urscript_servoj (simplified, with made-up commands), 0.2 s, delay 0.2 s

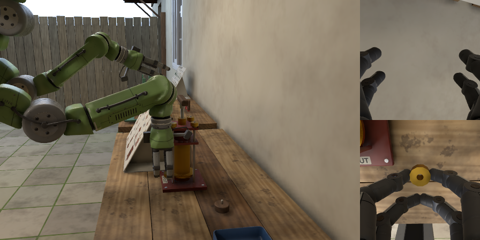R joints -7 -8 53 61 131 134 -124, 504 -141 96, 0 1 -100, -14 -99 -1, 19, tips 18 -17 146, 18 18 146, -18 5 142, -18 -5 142. L joints -6 -46 80 92 2 -74 -53, 576 216 370, 89 19 -41, -20 98 0, 102, tips 19 59 146, 18 -59 147, -18 -59 147, -18 58 147. Torso joints 791. Base. Camera 323 -951 482, 27 93 -25, 96 -28 0
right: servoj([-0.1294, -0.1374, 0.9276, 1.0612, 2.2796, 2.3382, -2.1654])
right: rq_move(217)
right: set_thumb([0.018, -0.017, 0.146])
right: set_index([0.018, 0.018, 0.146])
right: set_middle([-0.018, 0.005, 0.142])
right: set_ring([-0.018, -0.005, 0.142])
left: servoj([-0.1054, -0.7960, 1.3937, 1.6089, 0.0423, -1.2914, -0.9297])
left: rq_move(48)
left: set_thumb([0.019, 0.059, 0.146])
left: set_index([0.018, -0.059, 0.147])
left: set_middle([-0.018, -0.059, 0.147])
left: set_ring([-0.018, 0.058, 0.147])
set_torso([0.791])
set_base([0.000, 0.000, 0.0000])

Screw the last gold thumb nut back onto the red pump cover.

right: servoj([-0.1243, -0.1485, 1.2747, 0.8737, 2.0248, 2.6684, -2.4248])
right: rq_move(247)
right: set_thumb([0.018, 0.006, 0.135])
right: set_index([0.018, -0.014, 0.130])
right: set_middle([-0.018, -0.013, 0.131])
right: set_ring([-0.018, 0.013, 0.131])
left: set_ring([-0.018, 0.059, 0.147])
set_base([0.000, 0.000, -0.0005])
